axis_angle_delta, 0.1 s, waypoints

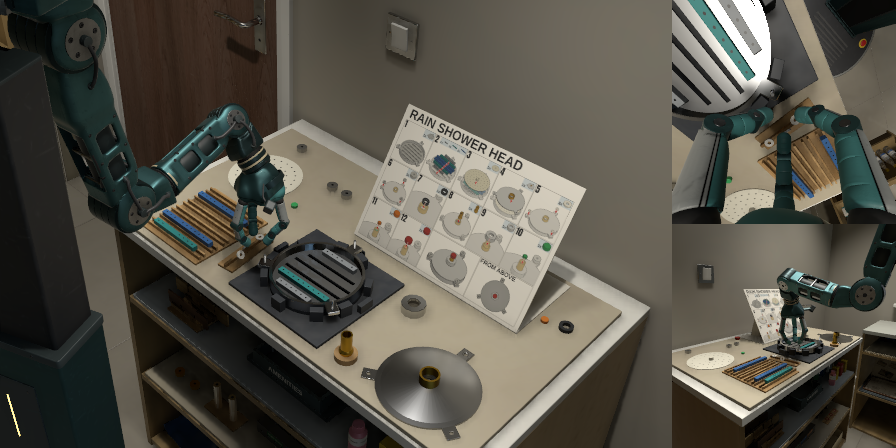R 378 -144 95, -13 3 -99, -14 99 5, 29, tips 0 -23 152, 20 11 153, -20 11 152. Base. Camera -820 -784 1171, 74 29 -61, 39 -92 3

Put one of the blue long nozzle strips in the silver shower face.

position: 1.0 7.2 0.0; rotation: 0.78 0.62 -0.09 1.0; gripper: 2.8; thumb: 0.0 0.0 0.0; index: 0.0 0.0 0.0; middle: 0.0 0.0 0.0
base: 0.0 0.0 0.0
